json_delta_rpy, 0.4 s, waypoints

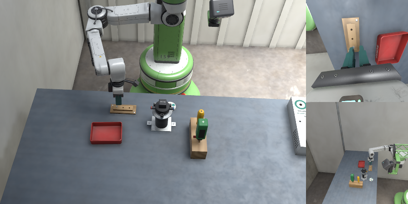R 699 -249 944, 9 -1 -100, 99 13 9, 17. Base. Camera 1807 -57 2344, -62 -1 -78, -4 100 2

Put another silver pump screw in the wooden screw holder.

{"arm": {"position": {"x": 32.9, "y": 122.5, "z": 84.9}, "rotation": {"roll": -0.1, "pitch": -1.8, "yaw": -26.7}}, "base": {"forward": 0.0, "left": 0.2, "turn_left": 0.0}}
